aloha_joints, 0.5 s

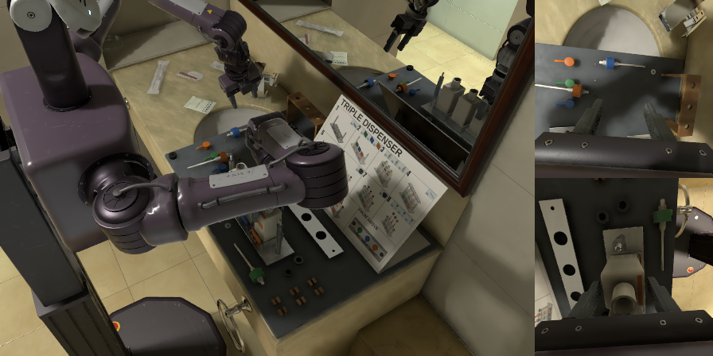R joints 100 23 -118 107 -64 2 82, 416 -72 140, 0 0 -100, -100 0 0, 68. L joints 119 42 -130 103 -68 -2 57, 536 278 230, 23 19 -95, 97 -2 23, 60. Torso joints 787. Base. Camera 31 -716 1080, 35 58 -73, 87 -50 1
[2.072, 0.732, -2.267, 1.798, -1.188, -0.029, 0.993, 0.55, 1.743, 0.398, -2.055, 1.869, -1.125, 0.027, 1.436, 0.62, 0.787, 0.000, 0.000, 0.000]

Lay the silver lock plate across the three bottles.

[2.072, 0.733, -2.267, 1.799, -1.188, -0.029, 0.993, 0.55, 1.836, 0.436, -1.976, 1.927, -1.214, 0.120, 1.461, 0.62, 0.787, 0.000, 0.000, 0.000]
